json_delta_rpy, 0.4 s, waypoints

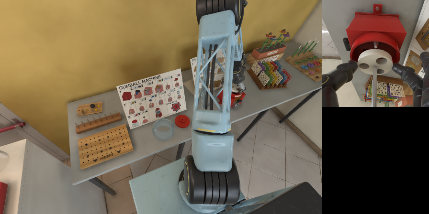R 521 -588 151, 0 -43 -90, 100 0 0, 72, tips 0 -50 176, 30 99 175, 0 46 178, -30 99 175. Base. Camera 9 175 920, 56 -23 -80, -38 -93 0

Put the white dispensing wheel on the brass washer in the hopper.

{"arm": {"position": {"x": -0.3, "y": 2.4, "z": 29.7}, "grip": 0.50, "thumb": {"thumb_x": 0.0, "thumb_y": -2.7, "thumb_z": 0.0}, "index": {"index_x": 0.0, "index_y": -0.1, "index_z": 0.1}, "middle": {"middle_x": 0.0, "middle_y": 1.7, "middle_z": 0.0}, "ring": {"ring_x": 0.0, "ring_y": -0.2, "ring_z": 0.1}}}
